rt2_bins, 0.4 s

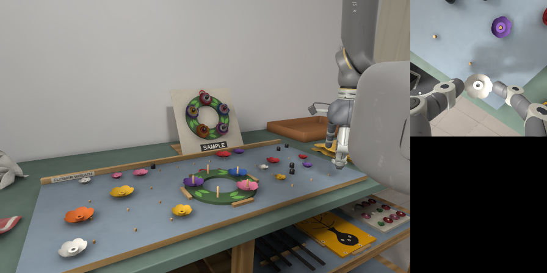R 382 -379 76, 0 0 -100, 45 -89 0, 41, tips 0 -34 176, 30 113 166, 0 30 178, -30 112 167. Base. Camera 79 352 327, 77 -58 -27, -60 -80 0

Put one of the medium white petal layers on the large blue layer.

0 170 192 145 128 128 155 211 128 128 128 128 127 129 128 128 128 128 128 128 128 128 128
